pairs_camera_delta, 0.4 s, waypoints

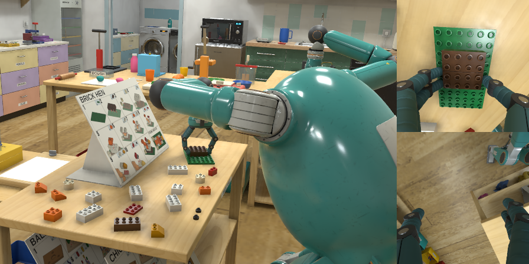R 433 -138 1674, -6 96 27, -61 18 -77, 126, tips 0 -75 146, 12 74 147, -12 74 147. L 2 66 1591, -6 96 27, 99 2 15, 63, tips 0 40 145, 12 -40 146, -12 -40 146. Base. Camera 1251, 5 -96 -28

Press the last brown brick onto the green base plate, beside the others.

R: position x=+0 y=+0 z=+0 | L: position x=-5 y=-20 z=-25 grip=+13 thumb thumb_x=+0 thumb_y=+7 thumb_z=+0 index index_x=+0 index_y=-6 index_z=+0 middle middle_x=+0 middle_y=-7 middle_z=+0 | base forward=+0 left=+0 turn_left=+0.0
